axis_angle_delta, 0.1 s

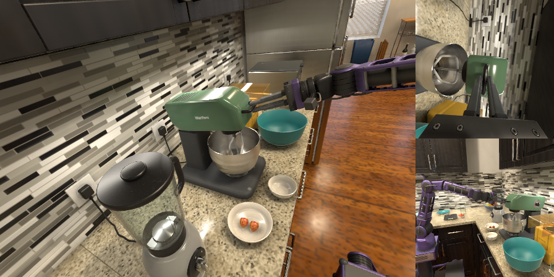R 662 -150 333, 94 20 -29, 29 0 96, 11. Camera 482 400 601, 48 -69 -54, -86 -48 -16

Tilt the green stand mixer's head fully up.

position: 2.1 0.0 4.7; rotation: -0.01 -0.82 -0.58 3.5; gripper: 0.0
